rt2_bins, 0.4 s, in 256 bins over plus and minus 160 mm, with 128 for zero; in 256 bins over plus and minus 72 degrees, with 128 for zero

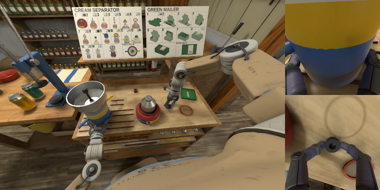R 396 -392 29, 0 -1 -100, 18 -98 1, 30, tips 0 -23 146, 0 23 147. L 506 90 52, 97 -16 -18, -16 -99 0, 126, tips 0 73 146, 0 -72 146. Base. Head -24 47. Camera 91 -34 605, 62 -28 -73, -41 -91 0

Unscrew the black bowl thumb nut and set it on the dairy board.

0 128 133 157 128 128 128 146 128 118 128 128 138 128 128 128 128 128 128 128 25 128 128 128 128 128 128 128 128 128 128 128
